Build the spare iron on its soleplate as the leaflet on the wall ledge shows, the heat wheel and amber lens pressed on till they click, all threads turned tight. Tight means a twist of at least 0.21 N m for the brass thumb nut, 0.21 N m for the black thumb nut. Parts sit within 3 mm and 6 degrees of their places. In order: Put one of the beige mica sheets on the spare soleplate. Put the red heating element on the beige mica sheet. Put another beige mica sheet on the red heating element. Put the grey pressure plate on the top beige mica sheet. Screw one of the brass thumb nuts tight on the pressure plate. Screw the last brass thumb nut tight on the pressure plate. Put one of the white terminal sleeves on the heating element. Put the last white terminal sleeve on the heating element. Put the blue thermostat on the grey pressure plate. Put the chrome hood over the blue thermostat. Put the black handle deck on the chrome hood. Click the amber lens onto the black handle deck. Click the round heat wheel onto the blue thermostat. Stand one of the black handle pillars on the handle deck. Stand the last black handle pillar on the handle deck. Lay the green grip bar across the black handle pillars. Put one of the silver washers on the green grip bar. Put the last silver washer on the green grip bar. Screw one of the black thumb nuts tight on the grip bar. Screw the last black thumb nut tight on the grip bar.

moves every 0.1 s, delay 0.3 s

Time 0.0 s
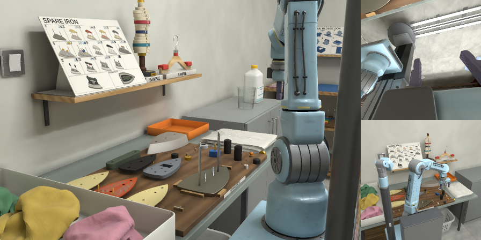C512 R584551565501600501550499587072e571473489

hold
B500500503
B500501509
B500502518
B500503528
B500503537
B500504545
B501505553
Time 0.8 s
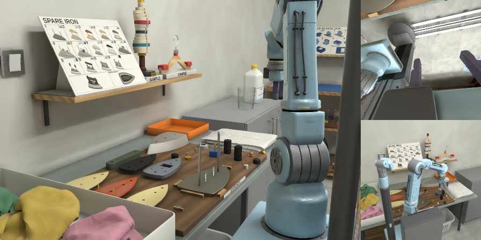C512 R581551565501600501548499588072e570473489

B501506559
B500507565
B501507570
B503507574
B503507576
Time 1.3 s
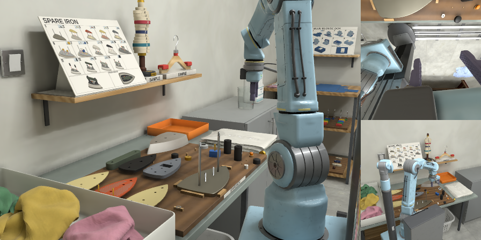C512 R558551560501600501529499596072e564473484

B502508580
B503508580
B505507581
B505507580
B504507576
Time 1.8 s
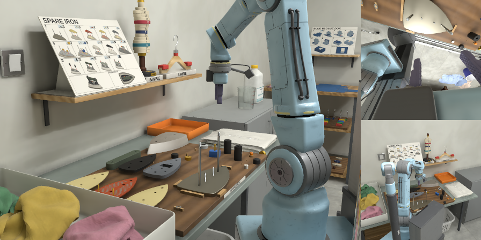C512 R528551544500600501500499600072e556473474

B504506572
B505505569
B505504564
B504503558
B503503550
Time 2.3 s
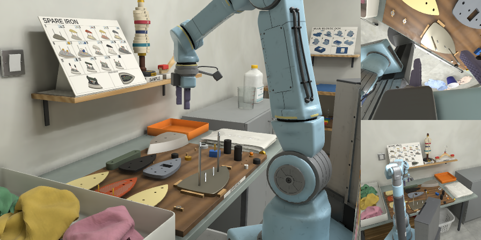C512 R502551522500600501471499596072e549473462

B501502543
B500500534
B500499525
B500500515
B500500506
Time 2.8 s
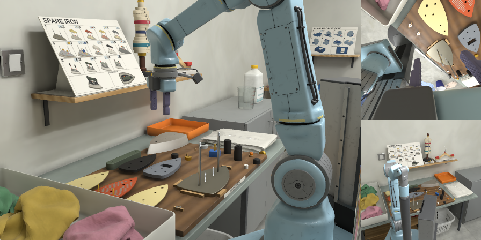C512 R488551503500600501453499588072e546473453

hold
hold
hold
hold
hold
